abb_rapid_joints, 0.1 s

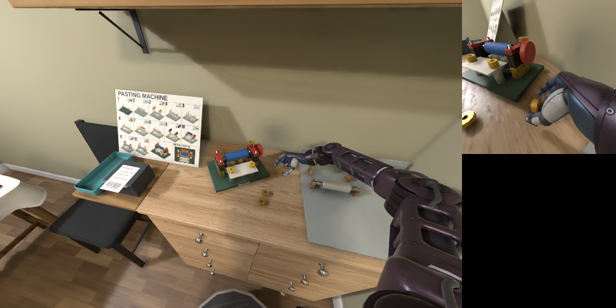R joints 66 61 -86 62 146 -52 -32, 533 -295 25, -19 64 -74, 96 29 0, 27, tips 13 12 105, 12 67 106, 5 37 62, -8 34 55, -18 33 50. Torso joints 697. Base. Camera 132 -17 524, 72 -12 -68, -16 -99 0
MoveAbsJ [66.4,61.0,-85.7,62.0,146.4,-52.4,-31.7], vmax, fine, tool0;
g_MoveTo 27.3;
Set_thumb [12.7,12.0,104.7];
Set_index [12.2,66.9,105.5];
Set_middle [5.0,36.9,62.3];
Set_ring [-8.2,34.2,55.2];
Set_little [-18.1,33.1,50.2];
Set_torso [697.0];
Set_base [0.0,0.0,0.0];

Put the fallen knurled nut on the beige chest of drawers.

MoveAbsJ [65.1,60.4,-85.2,61.2,147.0,-52.2,-33.0], vmax, fine, tool0;
g_MoveTo 27.2;
Set_thumb [12.1,11.9,104.7];
Set_index [12.2,67.2,105.4];
Set_middle [5.0,36.9,62.4];
Set_ring [-8.2,34.3,54.7];
Set_little [-17.3,33.4,49.9];
Set_base [0.0,0.1,0.0];
